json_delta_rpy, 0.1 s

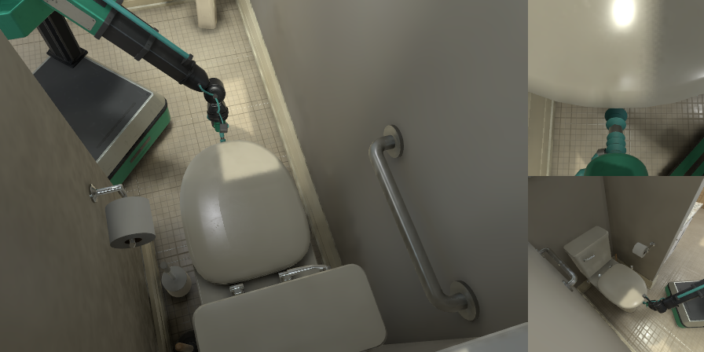R 667 60 452, 38 -37 -85, -54 -83 12, 40. Camera 1050 -490 1714, -15 37 -92, 87 49 6

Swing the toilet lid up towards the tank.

{"arm": {"position": {"x": 2.4, "y": -2.1, "z": 2.4}}}
